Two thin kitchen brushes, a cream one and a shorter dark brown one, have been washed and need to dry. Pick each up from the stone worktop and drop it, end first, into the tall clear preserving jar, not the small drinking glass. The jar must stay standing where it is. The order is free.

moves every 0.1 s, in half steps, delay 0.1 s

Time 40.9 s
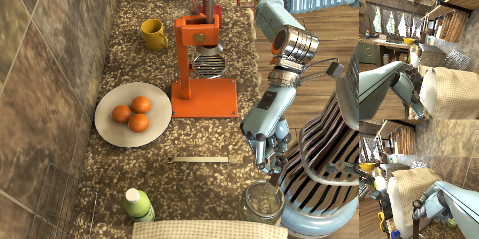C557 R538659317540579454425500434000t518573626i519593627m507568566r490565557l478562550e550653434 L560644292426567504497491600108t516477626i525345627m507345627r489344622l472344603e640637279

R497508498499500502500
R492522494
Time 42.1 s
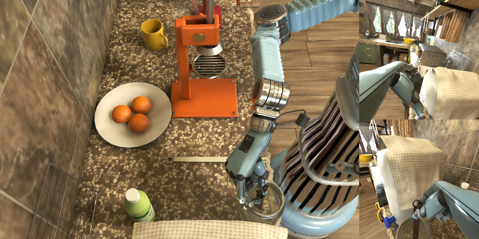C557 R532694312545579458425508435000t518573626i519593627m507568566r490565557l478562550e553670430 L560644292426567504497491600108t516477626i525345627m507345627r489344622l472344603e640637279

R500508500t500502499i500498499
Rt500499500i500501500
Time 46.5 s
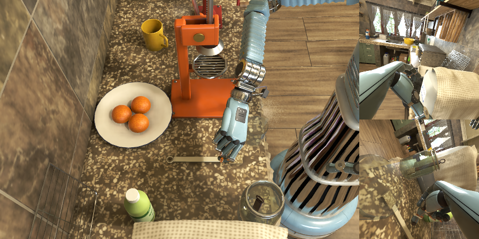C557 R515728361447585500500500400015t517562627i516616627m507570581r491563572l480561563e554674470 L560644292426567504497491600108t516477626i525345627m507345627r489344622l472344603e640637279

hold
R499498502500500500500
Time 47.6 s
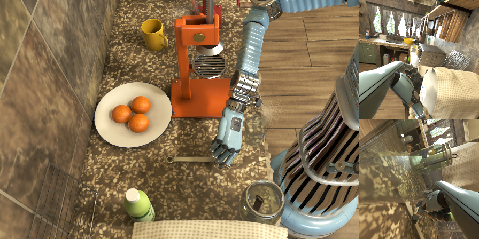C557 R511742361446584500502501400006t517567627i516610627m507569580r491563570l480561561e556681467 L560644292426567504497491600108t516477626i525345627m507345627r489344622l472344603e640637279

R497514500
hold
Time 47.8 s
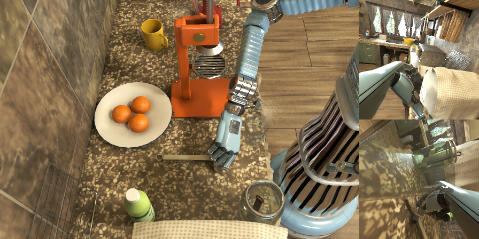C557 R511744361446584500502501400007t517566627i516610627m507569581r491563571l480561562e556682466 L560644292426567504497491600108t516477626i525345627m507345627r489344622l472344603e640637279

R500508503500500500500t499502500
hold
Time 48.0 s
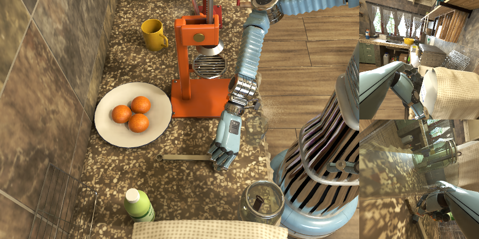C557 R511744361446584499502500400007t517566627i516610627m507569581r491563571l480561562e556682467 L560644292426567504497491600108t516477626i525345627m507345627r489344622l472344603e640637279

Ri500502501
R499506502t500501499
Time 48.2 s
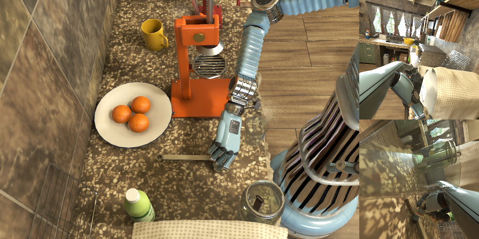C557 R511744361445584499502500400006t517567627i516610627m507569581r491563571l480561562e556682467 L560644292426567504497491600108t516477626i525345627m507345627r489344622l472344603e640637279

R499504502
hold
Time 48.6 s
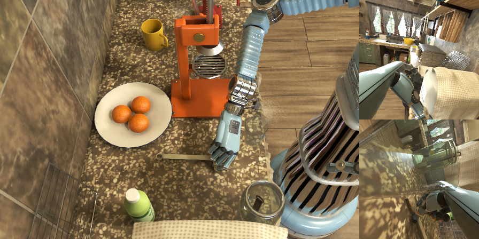C557 R511744361446584499502500400006t517567626i517610627m507569581r491563571l480561562e556682467 L560644292426567504497491600108t516477626i525345627m507345627r489344622l472344603e640637279

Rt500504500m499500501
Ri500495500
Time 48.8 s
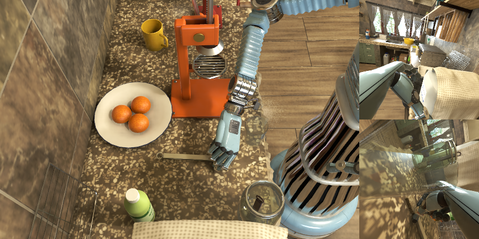C557 R511744361446584499502500400005t517568627i516609627m507569581r491563571l480561562e556682467 L560644292426567504497491600108t516477626i525345627m507345627r489344622l472344603e640637279

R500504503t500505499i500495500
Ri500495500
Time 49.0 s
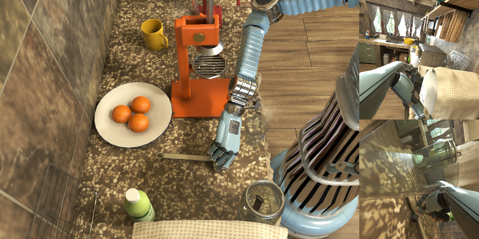C557 R511743361446584499502500400002t517570627i516608627m506569581r491563571l480561562e556682466 L560644292426567504497491600108t516477626i525345627m507345627r489344622l472344603e640637279

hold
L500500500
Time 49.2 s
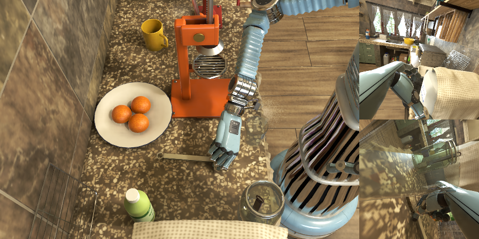C557 R511744361446584499502500400000t518572626i516608628m506569581r491563571l480561562e556682466 L560644292426567504497491600108t516477626i525345627m507345627r489344622l472344603e640637279

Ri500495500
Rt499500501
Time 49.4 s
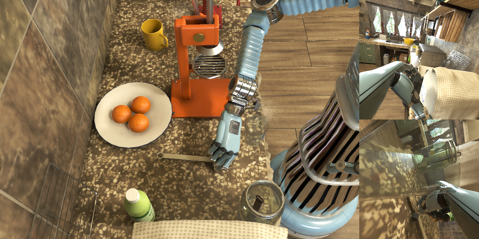C557 R511744361446584499502500400000t518572626i516608628m506569581r491563571l480561562e556682467 L560644292426567504497491600108t516477626i525345627m507345627r489344622l472344603e640637279

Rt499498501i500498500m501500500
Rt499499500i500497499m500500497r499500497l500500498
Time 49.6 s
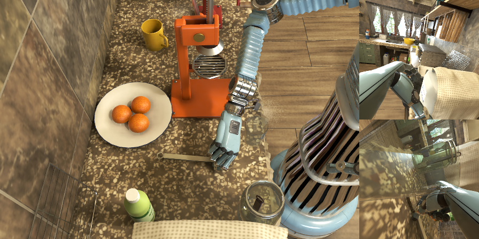C557 R511744361446584499502500400000t518572626i516608628m506569581r491563571l480561562e556682467 L560644292426567504497491600108t516477626i525345627m507345627r489344622l472344603e640637279

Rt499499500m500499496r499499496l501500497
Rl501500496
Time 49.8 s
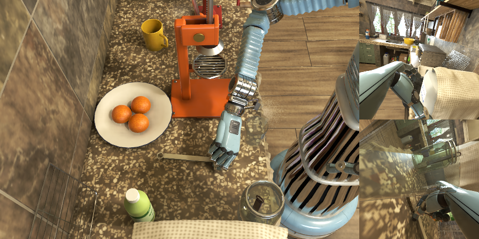C557 R511744361446584499502500400001t518571627i516607627m506569581r490563570l479561561e556682467 L560644292426567504497491600108t516477626i525345627m507345627r489344622l472344603e640637279

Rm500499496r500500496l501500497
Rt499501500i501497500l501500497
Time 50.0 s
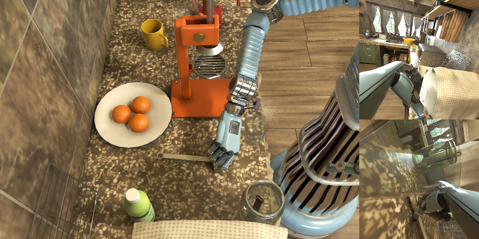C557 R511744361446584499502500400000t518571627i516607627m506568580r490562568l480561559e556682467 L560644292426567504497491600108t516477626i525345627m507345627r489344622l472344603e640637279

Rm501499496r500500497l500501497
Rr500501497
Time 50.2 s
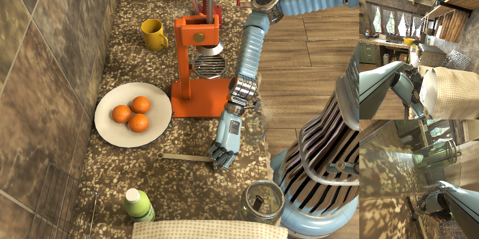C557 R511744361446584499502500400000t518573627i516607627m506567579r491563566l479561557e556682467 L560644292426567504497491600108t516477626i525345627m507345627r489344622l472344603e640637279

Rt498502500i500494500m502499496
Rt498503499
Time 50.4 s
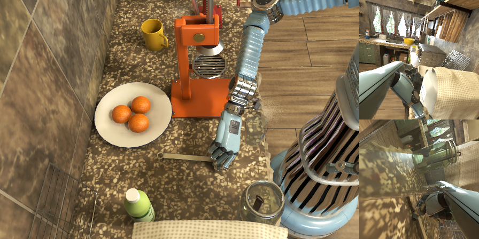C557 R511744361446584499502500400000t518573627i517605627m506566578r491563564l479562556e556682467 L560644292426567504497491600108t516477626i525345627m507345627r489344622l472344603e640637279

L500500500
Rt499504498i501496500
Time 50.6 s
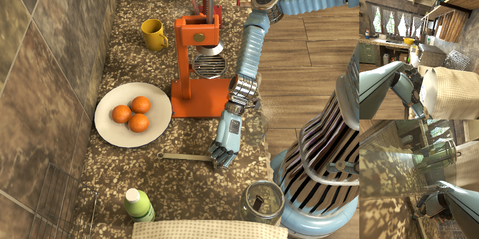C557 R511743362445584500502501400000t518573627i516604627m506565578r491563564l479562556e556682467 L560644292426567504497491600108t516477626i525345627m507345627r489344622l472344603e640637279

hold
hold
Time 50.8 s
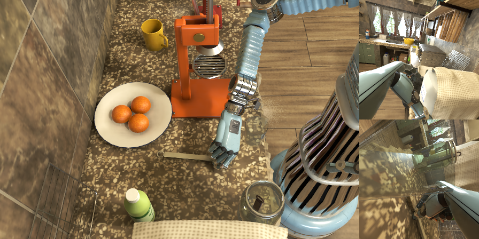C557 R511743362445584500502501400000t518573627i517604627m506565577r491563564l479562556e556682467 L560644292426567504497491600108t516477626i525345627m507345627r489344622l472344603e640637279

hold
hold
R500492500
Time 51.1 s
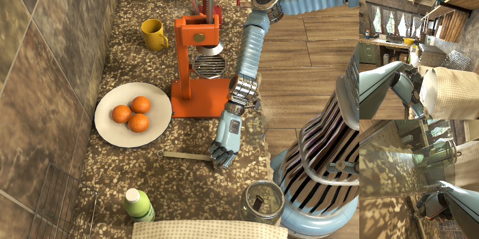C557 R511743361445584500502501400000t518573627i517604628m507565576r491563564l479562556e556682467 L560644292426567504497491600108t516477626i525345627m507345627r489344622l472344603e640637279

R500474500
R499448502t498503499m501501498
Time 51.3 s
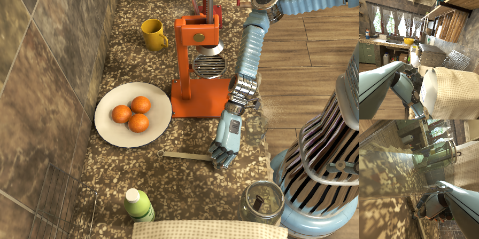C557 R511742361446584500502501400000t518573627i517604628m507566576r491563564l479562556e555680467 L560644292426567504497491600108t516477626i525345627m507345627r489344622l472344603e640637279

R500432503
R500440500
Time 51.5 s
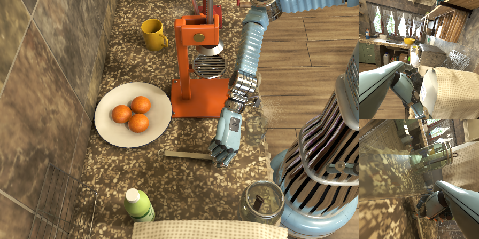C557 R511736361446584499502500400000t518573627i517604628m507566576r491563564l479562556e554676468 L560644292426567504497491600108t516477626i525345627m507345627r489344622l472344603e640637279

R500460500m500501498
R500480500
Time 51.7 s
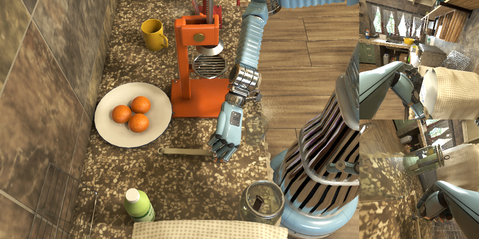C557 R511730361446584499502500400000t518573627i517604628m507567575r491563564l479562556e553673469 L560644292426567504497491600108t516477626i525345627m507345627r489344622l472344603e640637279

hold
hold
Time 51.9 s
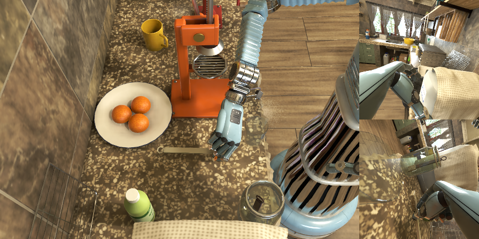C557 R511729361446584499502500400000t517573627i517604628m507568574r491563564l479562556e553672469 L560644292426567504497491600108t516477626i525345627m507345627r489344622l472344603e640637279

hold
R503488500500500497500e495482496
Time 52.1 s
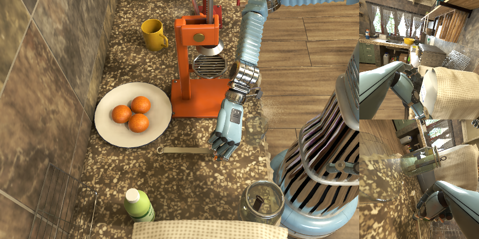C557 R511729361446584499502500400000t517573627i517604628m507568574r491563564l479562556e553672469 L560644292426567504497491600108t516477626i525345627m507345627r489344622l472344603e640637279

R507472498500502493500
R509452494501504486500
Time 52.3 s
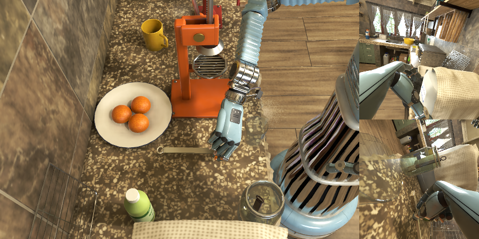C557 R511727361447585500501500400000t517573627i517604628m507568574r491563564l479562556e553669469 L560644292426567504497491600108t516477626i525345627m507345627r489344622l472344603e640637279

R514436491500506480500
R514418488497508473500
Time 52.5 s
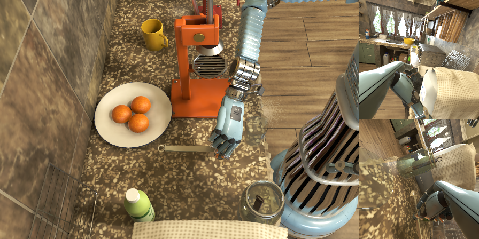C557 R512721361452588501499500400000t517573627i517604628m507568574r491563564l479562556e551663468 L560644292426567504497491600108t516477626i525345627m507345627r489344622l472344603e640637279

R514406485497510468500
R513402482498510466500
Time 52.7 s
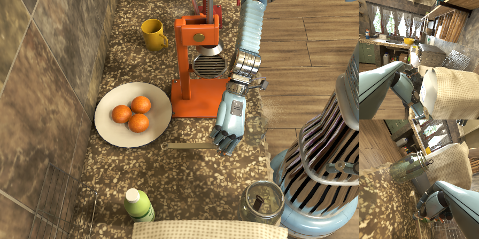C557 R515712359462593501496499400000t517573627i517604628m507568574r491563564l479562556e550656467 L560644292426567504497491600108t516477626i525345627m507345627r489344622l472344603e640637279

R514406481495512466500
R515410476492512467500
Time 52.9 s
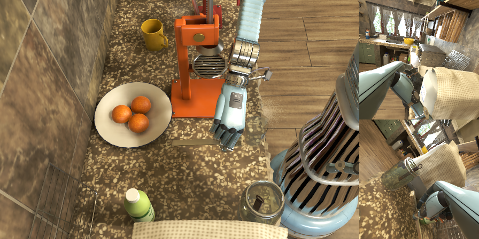C557 R517702357474597501492499400000t517573627i517604628m507568574r491563564l479562556e550650465 L560644292426567504497491600108t516477626i525345627m507345627r489344622l472344603e640637279

R513414475492512467500
R516418475492512467500
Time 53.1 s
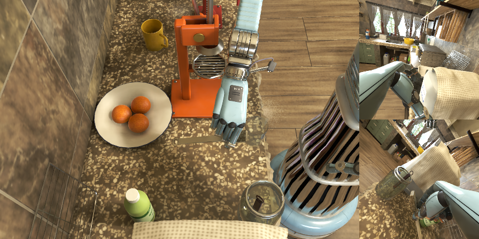C557 R519692354487599499487497401000t517573627i517604628m507568574r491563564l479562556e550647463 L560644292426567504497491600108t516477626i525345627m507345627r489344622l472344603e640637279

R520422473489512467500e498470476
R523426469488512469500e500474480
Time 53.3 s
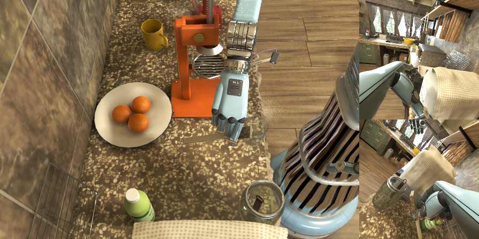C557 R521684351499600496482496402000t517573627i517604628m507568574r491563564l479562556e550644460 L560644292426567504497491600108t516477626i525345627m507345627r489344622l472344603e640637279

R523428469488512469500e500480480
R525432466485512469500e500482480
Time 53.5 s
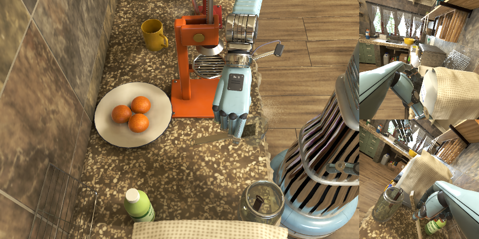C557 R524675348511599492477494403000t517573627i517604628m507568574r491563564l479562556e550641458 L560644292426567504497491600108t516477626i525345627m507345627r489344622l472344603e640637279

R528438466485512469500
R529438464484512471500
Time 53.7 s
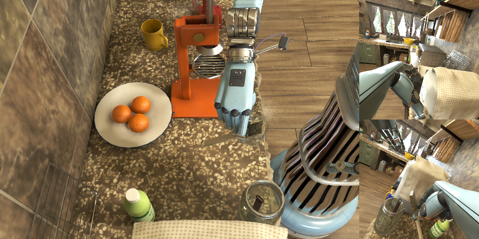C557 R528668343522596486472492404000t517573627i517604628m507568574r491563564l479562556e550640456 L560644292426567504497491600108t516477626i525345627m507345627r489344622l472344603e640637279

R530444463484510471500
R530448460483510470500
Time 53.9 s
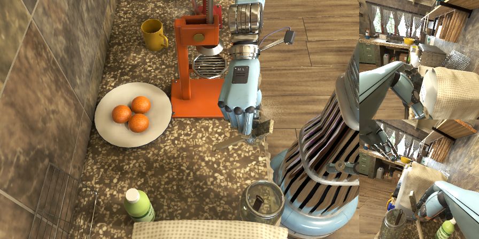C557 R531661339532592479467491406000t517573627i517604628m507568574r491563564l479562556e550639454 L560644292426567504497491600108t516477626i525345627m507345627r489344622l472344603e640637279

R527452457483510470500
R526460455481510471500
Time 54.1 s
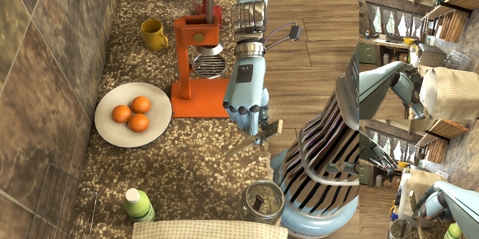C557 R535656334542587472462489408000t517573627i517604628m507568574r491563564l479562556e550639451 L560644292426567504497491600108t516477626i525345627m507345627r489344622l472344603e640637279

R521470451481510471500t501503499i500496499e501502476
R517482453482508474500m501500499
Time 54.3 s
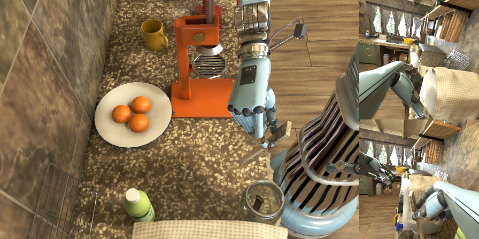C557 R538651329550579465457487410000t517573627i517604628m507568574r491563564l479562556e549639448 L560644292426567504497491600108t516477626i525345627m507345627r489344622l472344603e640637279

R510492460485506479500
R506500472489504484500
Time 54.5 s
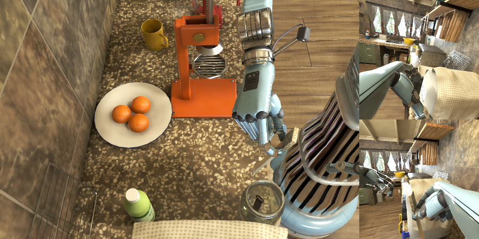C557 R540649323556572459454486412000t518573627i516604628m507568574r491563564l479562556e549641445 L560644292426567504497491600108t516477626i525345627m507345627r489344622l472344603e640637279

R505504484492504491500
R502502494495502496500
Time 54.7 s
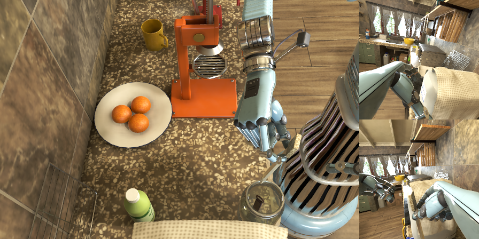C557 R540649320559568456452486413000t518573627i516604628m507568574r491563564l479562556e549642444 L560644292426567504497491600108t516477626i525345627m507345627r489344622l472344603e640637279

hold
hold
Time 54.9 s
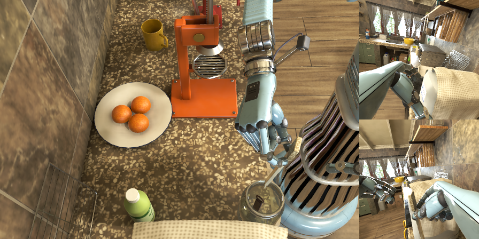C557 R541649320559567455451485414000t518573627i516604628m507568574r491563564l479562556e549643444 L560644292426567504497491600108t516477626i525345627m507345627r489344622l472344603e640637279

R498502496498500496500
R494506491495500494500t500504499i501495499m500500499
